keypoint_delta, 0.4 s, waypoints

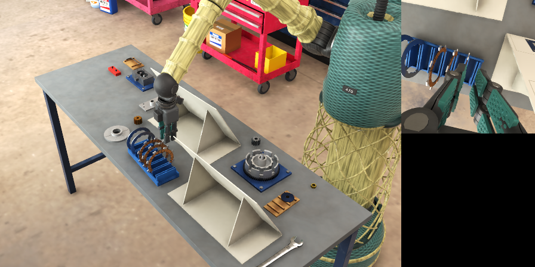R -131 1108 1400, -2 100 4, 57 5 -82, 18. Camera 1301, 0 62 79, 100 1 0

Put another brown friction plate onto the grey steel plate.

R461521496507502489506499488
